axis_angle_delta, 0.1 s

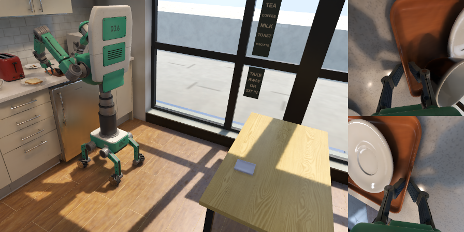R 543 -164 175, 0 36 -93, 0 -93 -36, 5. L 543 131 176, 0 -35 -94, 0 -94 35, 16. Base. Camera -1477 1436 924, 42 -78 -47, -87 -50 6

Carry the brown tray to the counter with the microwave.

right position: 0.0 0.0 0.1; rotation: -1.00 -0.04 -0.06 0.3; gripper: 1.6
left position: 0.0 0.0 0.0; rotation: 0.95 0.32 -0.03 0.4; gripper: 1.7
base: 0.0 0.0 0.0
